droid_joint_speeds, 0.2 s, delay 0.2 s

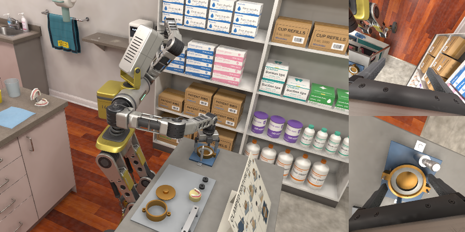R joints 90 7 -104 71 -85 77 -49, 490 4 40, 0 0 -100, 92 38 0, 108. L joints 141 -8 67 104 32 98 67, 131 465 401, 0 0 -100, 0 100 0, 110. Torso joints 421. Base. Camera 540 -1333 1052, -16 84 -52, 97 22 7

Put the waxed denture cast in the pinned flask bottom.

[0.28, 0.05, 0.19, 0.03, 0.19, 0.30, -0.02, 0.02, 0.00, 0.00, 0.00, 0.00, 0.00, 0.00, 0.00, 0.00, 0.000, 0.000, 0.000, 0.00]
